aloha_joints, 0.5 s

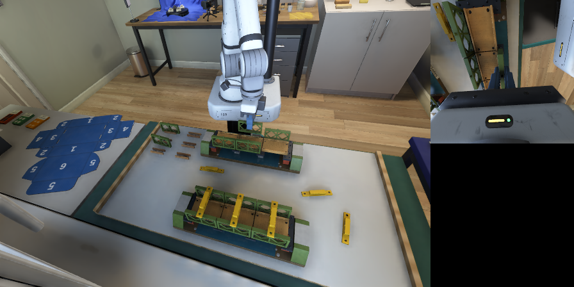R joints -17 3 137 -1 40 114, 373 92 121, 0 -1 -100, -99 13 0, 9. Torso joints 378. Camera 926 112 599, -67 -19 -72, -18 98 -10
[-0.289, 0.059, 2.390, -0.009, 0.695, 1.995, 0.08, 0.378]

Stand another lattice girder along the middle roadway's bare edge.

[-0.307, 0.102, 2.401, 0.001, 0.638, 2.006, 0.00, 0.378]
